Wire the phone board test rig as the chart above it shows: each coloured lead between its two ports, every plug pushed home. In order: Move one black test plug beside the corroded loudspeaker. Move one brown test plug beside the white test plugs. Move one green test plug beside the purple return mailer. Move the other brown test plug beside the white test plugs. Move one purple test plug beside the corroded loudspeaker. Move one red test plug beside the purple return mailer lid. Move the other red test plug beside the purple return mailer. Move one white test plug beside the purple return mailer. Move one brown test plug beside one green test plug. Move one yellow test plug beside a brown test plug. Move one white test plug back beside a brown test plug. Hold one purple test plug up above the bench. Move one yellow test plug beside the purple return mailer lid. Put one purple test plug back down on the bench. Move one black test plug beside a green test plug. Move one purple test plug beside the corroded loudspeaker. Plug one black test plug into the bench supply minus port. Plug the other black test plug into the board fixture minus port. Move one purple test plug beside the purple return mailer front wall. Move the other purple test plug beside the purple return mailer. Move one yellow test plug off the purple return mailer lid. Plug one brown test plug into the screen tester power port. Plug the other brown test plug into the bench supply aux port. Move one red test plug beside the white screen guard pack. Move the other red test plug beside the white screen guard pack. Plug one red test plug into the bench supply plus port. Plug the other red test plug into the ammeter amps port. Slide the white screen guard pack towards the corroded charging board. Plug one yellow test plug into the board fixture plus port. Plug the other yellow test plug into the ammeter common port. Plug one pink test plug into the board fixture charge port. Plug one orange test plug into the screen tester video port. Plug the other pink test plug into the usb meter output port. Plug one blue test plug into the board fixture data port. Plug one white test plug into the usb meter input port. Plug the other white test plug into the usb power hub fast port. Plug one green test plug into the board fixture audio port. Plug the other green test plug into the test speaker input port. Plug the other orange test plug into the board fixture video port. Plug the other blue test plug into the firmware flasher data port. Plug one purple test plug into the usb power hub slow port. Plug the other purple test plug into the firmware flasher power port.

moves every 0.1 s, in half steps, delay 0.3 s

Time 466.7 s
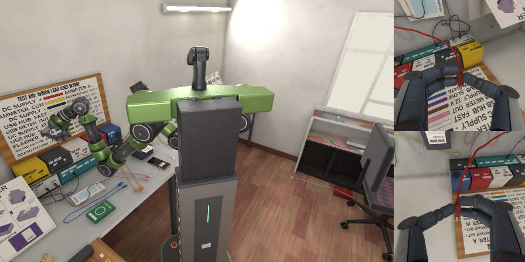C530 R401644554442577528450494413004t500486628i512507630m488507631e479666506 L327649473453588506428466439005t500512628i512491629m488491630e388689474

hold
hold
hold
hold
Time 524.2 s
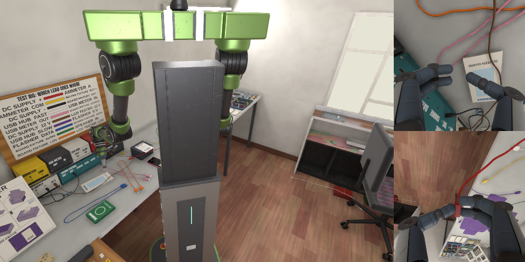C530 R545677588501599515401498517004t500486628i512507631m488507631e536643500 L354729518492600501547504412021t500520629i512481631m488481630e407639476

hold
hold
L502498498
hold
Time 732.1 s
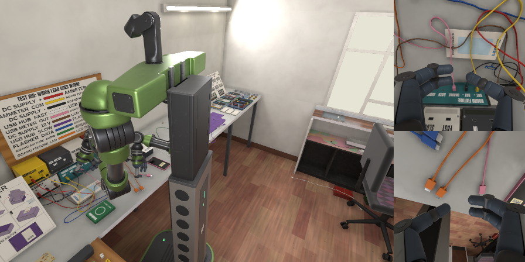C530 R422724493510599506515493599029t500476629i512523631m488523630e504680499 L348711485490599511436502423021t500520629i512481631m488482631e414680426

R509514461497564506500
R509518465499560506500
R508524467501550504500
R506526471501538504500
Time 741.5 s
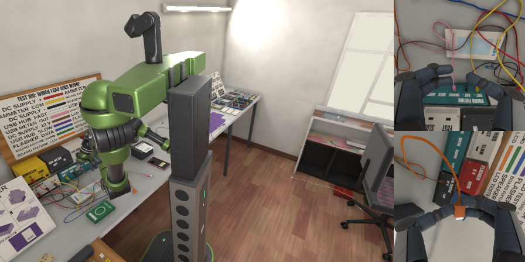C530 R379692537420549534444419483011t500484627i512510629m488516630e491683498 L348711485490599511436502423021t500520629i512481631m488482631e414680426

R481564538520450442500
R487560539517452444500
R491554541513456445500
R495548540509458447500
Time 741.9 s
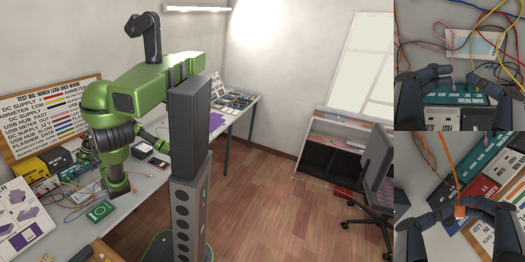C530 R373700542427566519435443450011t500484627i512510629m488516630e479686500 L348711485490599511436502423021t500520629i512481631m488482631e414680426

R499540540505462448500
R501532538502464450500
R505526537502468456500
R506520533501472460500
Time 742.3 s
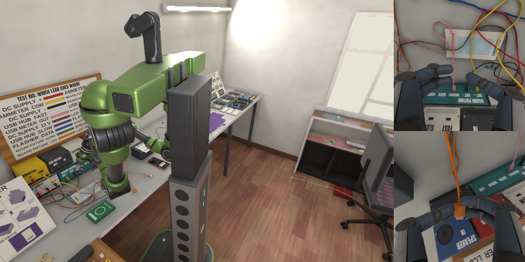C530 R371710549447585509437468429011t500484627i512510629m488516630e466686504 L348711485490599511436502423021t500520629i512481631m488482631e414680426

R506514531498476466500
R507510527498478469500
R505506523497482473500
R506504517499486480500
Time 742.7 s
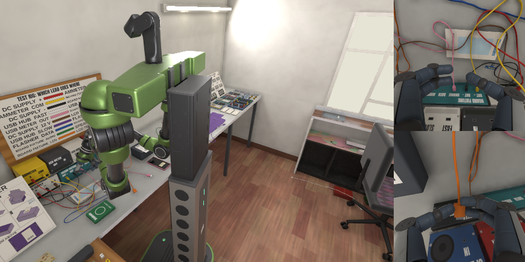C530 R372715554468595502444483419011t500484627i512510629m488516630e456685508 L348712485490599511436502423021t500520629i512481631m488482631e414680426

R504500513500490486500
R503502508499494490500
R503514504
R500532500
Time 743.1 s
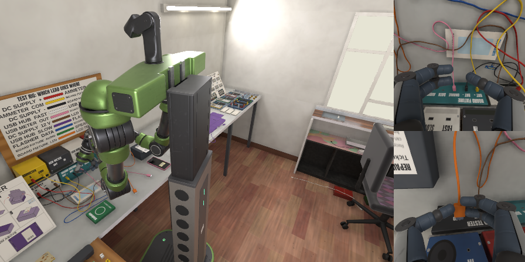C530 R373717559485599498452491413011t500484627i512510629m488516630e449683511 L348711485490599511436502423021t500520629i512481631m488482631e414680426

R491552505
R480566512
R471562519
R467552522
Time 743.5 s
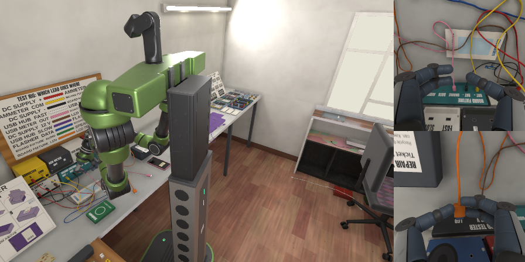C530 R373719561490599497455493411011t500484627i512510629m488516630e448683512 L348711485490599511436502423021t500520629i512481631m488482631e414680425

R465538522
R469530520
R480518514
R491508505
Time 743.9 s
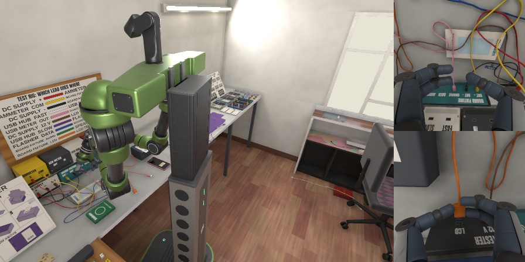C530 R369729563491600497455493411011t500484627i512510629m488516630e445682514 L348711485490599511436502423021t500520629i512481631m488482631e414680426

hold
R500498498
hold
hold
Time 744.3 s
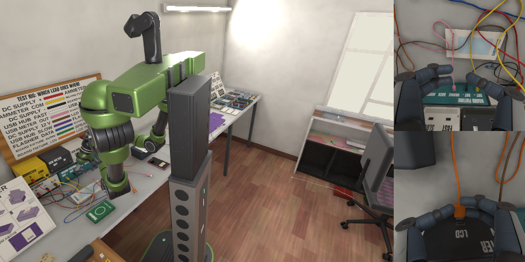C530 R365734566491600497455493411011t500484627i512510629m488516630e441680516 L348712485490599511436502423021t500520629i512481631m488482631e414680425

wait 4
R502496496
hold
hold
R500498498
hold
hold
R498498500498502502500
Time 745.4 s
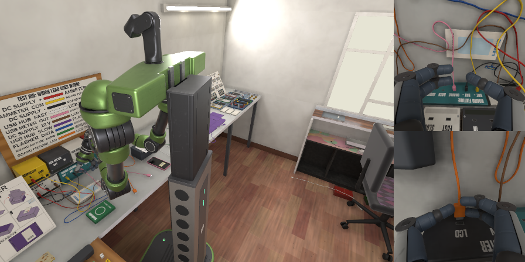C530 R365734566490599497455493411011t500484627i512510629m488516630e441680516 L348711485490599511436502423021t500520629i512481631m488482631e414680425

R494496499496504503500
R494496501493508505500
R492498503491508505500
R494498503
R494498503
R493498505
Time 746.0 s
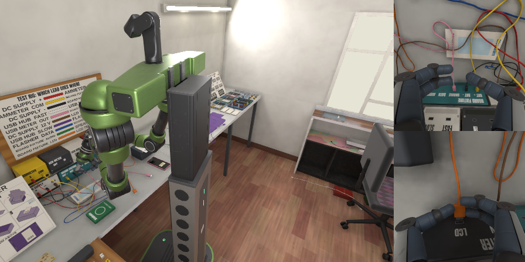C530 R364733566489599495453490412011t500484627i512510629m488516630e441680516 L348711485490599511436502423021t500520629i512481631m488482631e414680425

R491498505
hold
hold
hold
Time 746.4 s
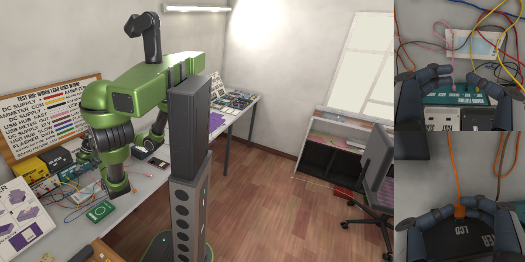C530 R363733567487599492451487414011t500484627i512510629m488516630e439679518 L348711485490599511436502423021t500520629i512481631m488482631e414680425

hold
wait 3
R500494500
hold
R500494500
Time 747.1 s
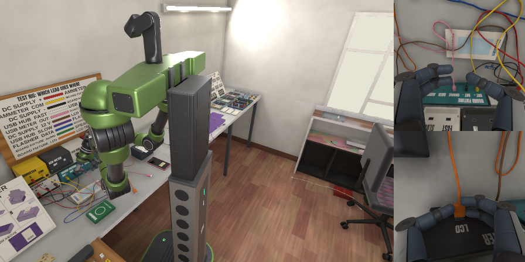C530 R362733567487599492451487414011t500484627i512510629m488516630e438679518 L348711485490599511436502423021t500520629i512481631m488482631e414680426

hold
hold
hold
R498496500
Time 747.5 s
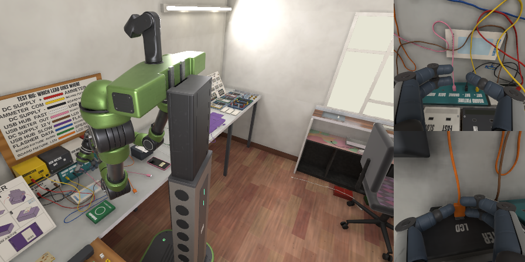C530 R362733567487599492451487414011t500484627i512510629m488516630e438679518 L348711485490599511436502423021t500520629i512481631m488482631e414680426

hold
hold
hold
hold
Rt500508497i500493498m500492497
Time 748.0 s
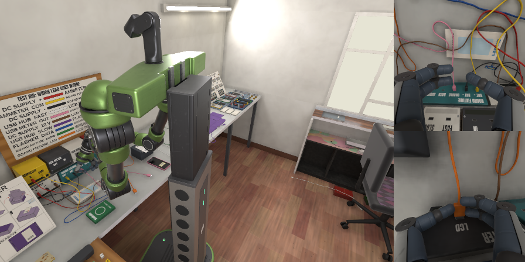C530 R362733567488599492451487414011t500484627i512509629m488516630e438679518 L348711485490599511436502423021t500520629i512481631m488482631e414680426

Rt500508496i500493497m500492496
R498496500496500503500t500508496
R496496501491500507500t500509496i500492497m500491496
R496496503491500507500
R494496503496500503500
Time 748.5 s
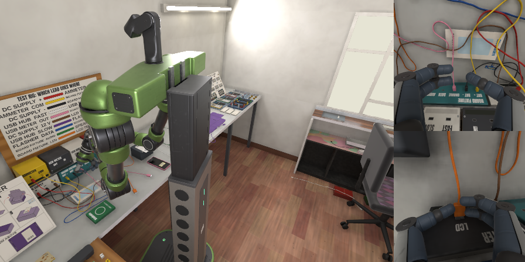C530 R362733567488599492451487414010t500484627i512509629m488515630e438679518 L348711485490599511436502423021t500520629i512481631m488482631e414680426

R494496503506500497500
R492496503515500492500
R489496505513500494500
R485496508504500499500
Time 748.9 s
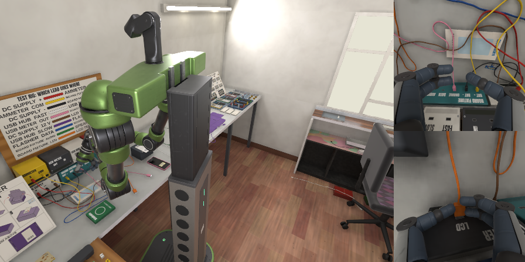C530 R362733567485598488452482414010t500485627i512509630m488516631e438679519 L348711485490599511436502423021t500520629i512481631m488482631e414680426

R485496510
R482496512
hold
hold
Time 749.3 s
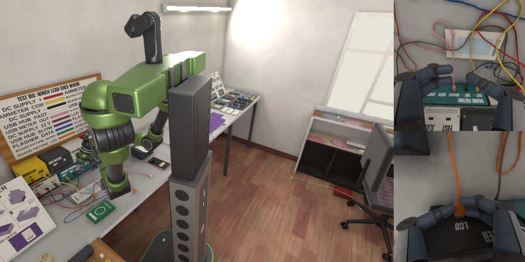C530 R362733568489599493451489414010t500485627i512509630m488516631e437678518 L348711485490599511436502423021t500520629i512481631m488482631e414680426

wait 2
R496498503
R500498500
hold
R500498498
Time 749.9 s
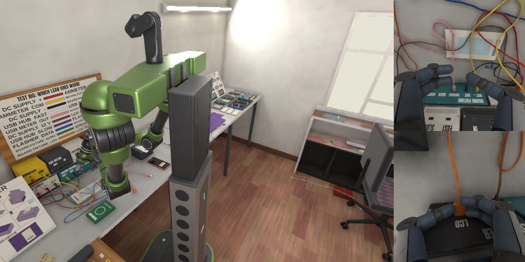C530 R361733569487599493451488414010t500485627i512509630m488516631e436678519 L348711485490599511436502423021t500520629i512481631m488482631e414680426

hold
hold
hold
hold
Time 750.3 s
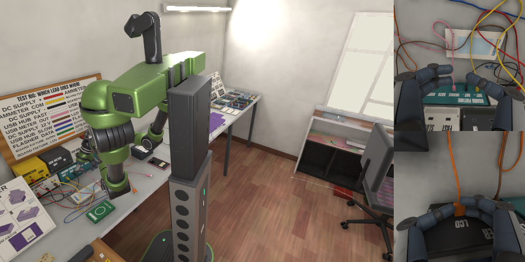C530 R361733568487599493451488414010t500485627i512509630m488516631e437678519 L348712485490599511436502423021t500520629i512481631m488482631e414680426

hold
Rt500508496i500494496m500492495 L508500499504492502500t500503500i500497500m500497500
Rt500502499i500501499m500498498 L518502502509484505500
Rt500495501i500510500m500504499 L528506506513478508500
Rt500492502i500513501m500506500 L533508506515476508500
R500498498t500492502i500514501m500506499 L531510506519474509500
R502496498i500509501m500504500 L526510503523474509500
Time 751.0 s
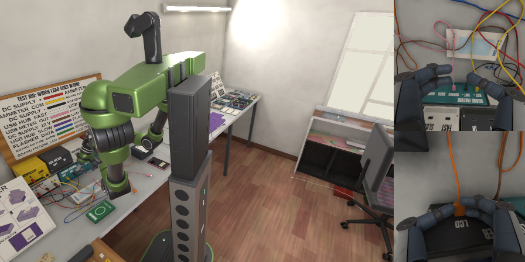C530 R361733568487599493451488414010t500485627i512509630m488516631e437678519 L349712486488599512439502421025t500521629i512480631m488480631e414680425

R509492493t500498500i500503500 L526512503527470510500
R518482488 L526510503529468508500
R531466478t500501500i500499500 L532510504532466504500
R548450470 L533510506536464503500
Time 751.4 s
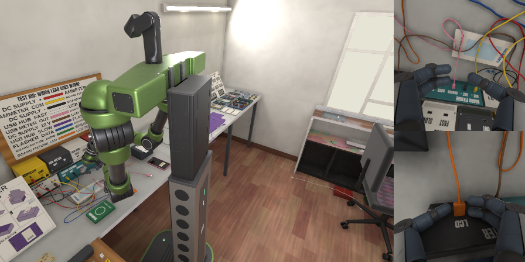C530 R361733568487599493451487414028t500477629i512523630m488522630e437678519 L353713487481596520450508414027t500522629i512478631m488479631e418682422

R575440467i500499500 L537512507538462499500
R600438473500500498500 L541512507539458495500
R629450488503500494500 L545510508541454491500
R649462503503500492500 L547510510542450487500
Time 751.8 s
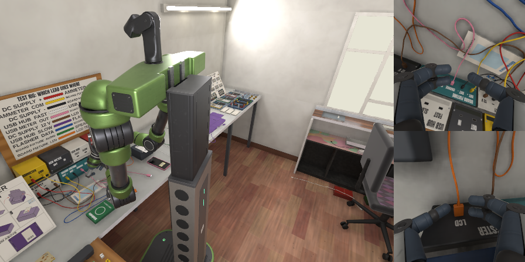C530 R365728566487599493451488414028t500477629i512523630m488522630e440680517 L358715488473591532466522408027t500522629i512478631m488479631e423684416

R662472513503500492500 L549510510540446483500
R665474515503500492500 L551510513539442479500
R667476517505500491500 L553508513538440473500
R667476517505498491500 L555508515534436468500
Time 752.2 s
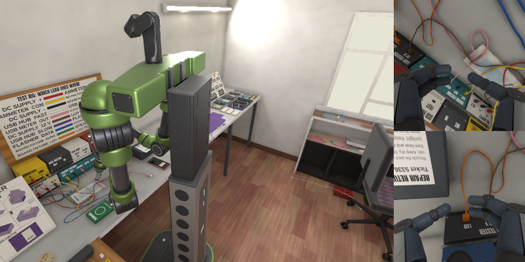C530 R383720563489599494451489413028t500477629i512522630m488522630e454684511 L364717490466583544490543410027t500522629i512478631m488479631e427685410

R667478517505500491500 L555508515531434466500
R665478517505500491500 L554508517525434463500
R659478516505500491500 L556506517521434460500
R645480515505500491500 L554506519516434458500
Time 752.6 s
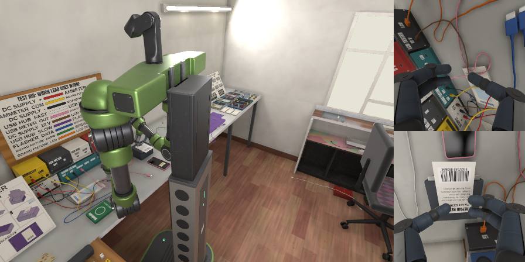C530 R410716567493600496451493413028t500477629i512522630m488522630e470686503 L373718493461578549526560424027t500522629i512478631m488479631e430686405

R618484511505500493500 L552504519510436457500
R588488509 L550504519506438454500
R552492505502500496500 L550504519500442456500
R526496501 L548504516495444457500
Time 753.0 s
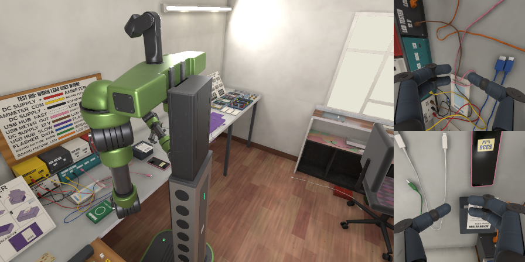C530 R436712570497600498451497413028t500477629i512522630m488522630e479685491 L381720496460580544563559449027t500522629i512478631m488479631e430686405

L544504516489448458500
L541504513487450460500
L539502513483456463500
L537502511480458465500
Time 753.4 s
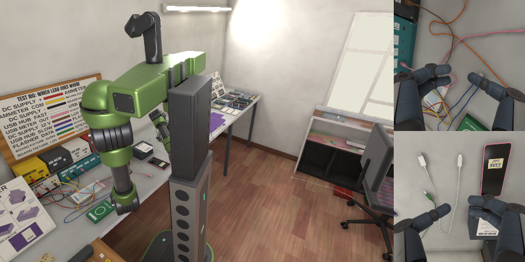C530 R447711571499600500451499413028t500477629i512522630m488522630e480684486 L389721499467589533588541476027t500522629i512478631m488479631e428685410

L535502509480464469500
L534502504477466473500
L532502500477468477500
L533502498478470481500
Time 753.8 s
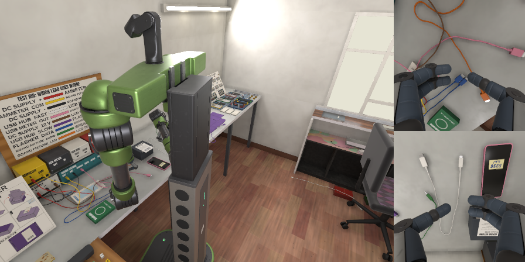C530 R447711571500600500451500413028t500477629i512522630m488522630e480684486 L396721501480597517598520498027t500522629i512478631m488479631e425684416

R502498498 L533504498482468486500
L534504502485466488500
L535504507489462493500
L535506509493458495500
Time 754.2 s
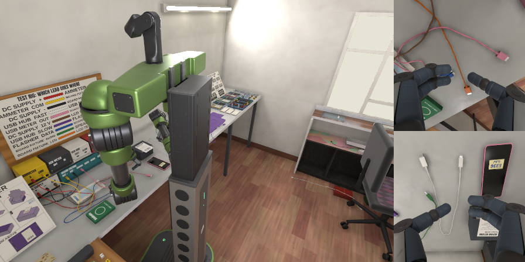C530 R447711571500600500451500413028t500477629i512522630m488522630e480684486 L402722502492600502599507515027t500522629i512478631m488479631e423683421

L537506511496454498500
L539508511498452500500
L541506511500450500500
L541508509502450502500
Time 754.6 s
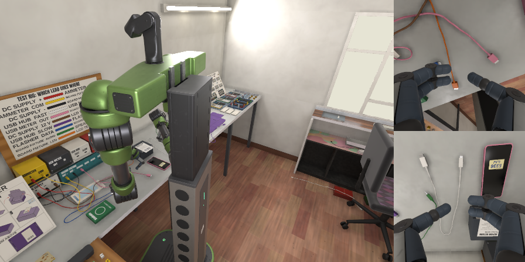C530 R447711571500600500451500413028t500477629i512522630m488522630e480684486 L407723503498600493594504535027t500522629i512478631m488479631e424682421

L541506509504448502500
L543508510504448502500
L543506510504448502500
L543506508504448502500
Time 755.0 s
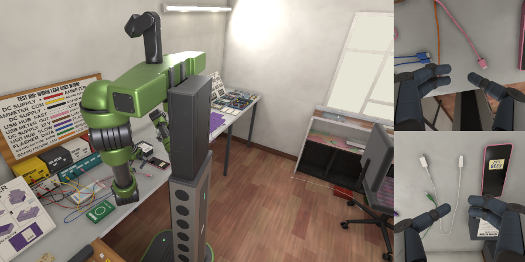C530 R447711571500600500451500413028t500477629i512522630m488522630e480684486 L413724505500600492580505559027t500522629i512478631m488479631e427683418

L541506507504448502500
L541508509504450501500
L539510511502452500500
L537514511502454500500
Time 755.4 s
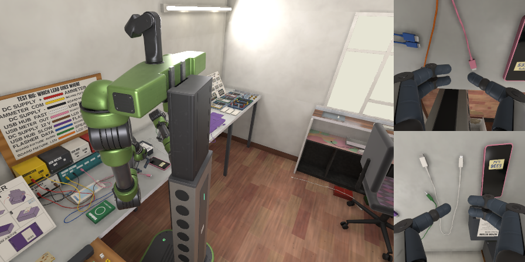C530 R447711571500600500451500413028t500477629i512522630m488522630e480684486 L420726507501600493560505580027t500522629i512478631m488479631e430685414

L531520508502458500500
L528526504502466502500
L518520502
L510512499502490502500
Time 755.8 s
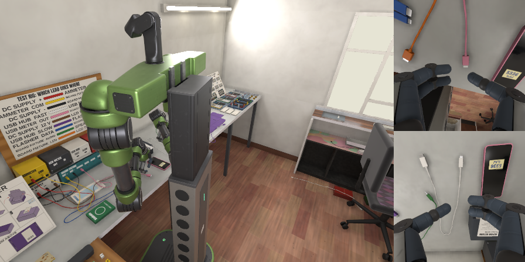C530 R447711571500600500451500413028t500477629i512522630m488522630e480684486 L426727508502600495538504592027t500522629i512478631m488479631e432685411

hold
L502500498
hold
hold
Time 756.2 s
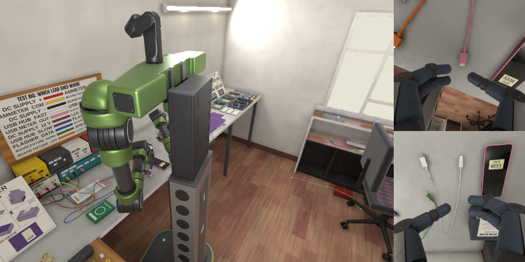C530 R447711571500600500451500413028t500477629i512522630m488522630e480684486 L430731509502600495521504598027t500522629i512478631m488479631e433685409

hold
L492514503500502500500
L483528508500506500500
L476544511500508500500
L476550511500508500500
L483550508500506500500
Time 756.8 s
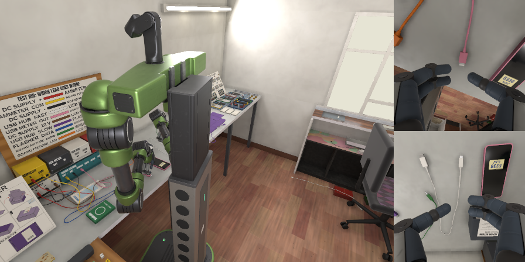C530 R447711571500600500451500413028t500477629i512522630m488522630e480684486 L430731510502600496521504598027t500522629i512478631m488479631e433685409

L492544503
L496536499
L500528498
L500518498
